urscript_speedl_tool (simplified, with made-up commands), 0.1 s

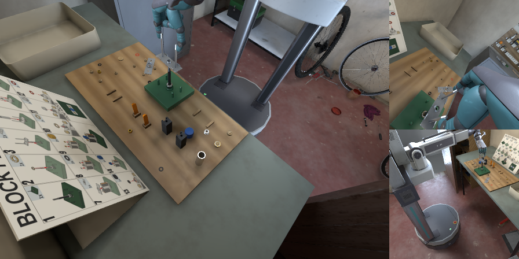R -41 300 451, 1 100 -2, -74 3 67, 38, tips 15 5 122, 15 82 123, 7 33 77, -8 30 71, -17 31 62. Base. Camera 1325, 9 86 50, 99 -11 0

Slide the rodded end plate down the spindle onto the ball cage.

speedl(in_tool([0.000, 0.001, 0.036, 0.00, 0.00, 0.00]), a=5)
rq_move(193)
set_thumb([0.000, 0.000, 0.000])
set_index([0.000, 0.000, 0.000])
set_middle([0.000, 0.000, 0.000])
set_ring([0.000, 0.000, 0.000])
set_little([0.000, 0.000, 0.000])
set_base([0.000, 0.000, 0.00])
